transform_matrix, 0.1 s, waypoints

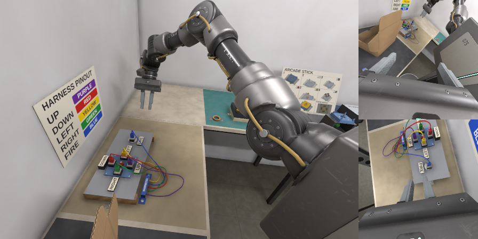R 199 -747 1005, 29 47 -84, 85 -52 0, 24. L 344 80 1181, -23 -87 -44, -95 10 30, 110. Base. Camera 390 -134 1418, -42 -69 -60, -89 45 10
right matrix: 0.435 0.854 0.286 0.199 0.714 -0.521 0.468 -0.747 0.548 0.001 -0.836 1.005; gripper: 0.024
left matrix: 0.216 -0.948 -0.235 0.344 -0.487 0.104 -0.867 0.080 0.846 0.302 -0.439 1.181; gripper: 0.110
base: 0.000 0.000 0.000

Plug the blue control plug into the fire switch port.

right matrix: 0.444 0.852 0.276 0.197 0.721 -0.523 0.454 -0.748 0.532 -0.002 -0.847 1.012
left matrix: 0.216 -0.948 -0.234 0.344 -0.487 0.103 -0.867 0.079 0.846 0.302 -0.440 1.181
base: 0.000 0.000 -0.001
